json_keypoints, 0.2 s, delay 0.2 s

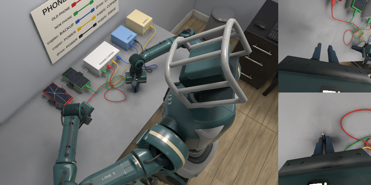R 380 -97 14, -13 15 -98, 73 69 1, 11. L 411 237 158, 15 -29 -95, 1 -96 29, 23. Base. Camera -4 475 1122, 27 -44 -85, -80 -60 5
{"right": {"points": [395.2, -115.4, 131.5, 368.6, -108.0, 13.7, 391.1, -86.7, 14.0]}, "left": {"points": [393.0, 271.3, 271.3, 410.9, 216.3, 164.0, 410.3, 257.2, 151.5]}, "base": [0.0, 0.0, 0.000]}

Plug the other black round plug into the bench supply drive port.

{"right": {"points": [396.1, -114.3, 130.5, 373.6, -103.1, 12.7, 388.1, -89.3, 12.9]}, "left": {"points": [393.6, 271.4, 271.1, 411.4, 216.4, 163.7, 410.7, 257.3, 151.2]}, "base": [0.0, 0.1, 0.000]}
